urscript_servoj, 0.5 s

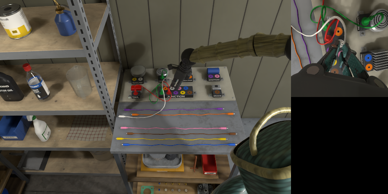R joints 126 15 42 88 -46 -42 -7, 859 21 899, 20 25 -95, 79 -62 0, 11. Torso joints 508. Base. Camera -71 274 1845, 68 -5 -73, -17 -98 -9
servoj([2.1954, 0.2593, 0.7305, 1.5416, -0.8059, -0.7413, -0.1149])
rq_move(231)
set_torso([0.508])
set_base([0.000, 0.000, 0.0000])

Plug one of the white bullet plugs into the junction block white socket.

servoj([2.1810, 0.2541, 0.7216, 1.5412, -0.8104, -0.7237, -0.1150])
rq_move(255)
set_base([0.000, 0.000, -0.0001])
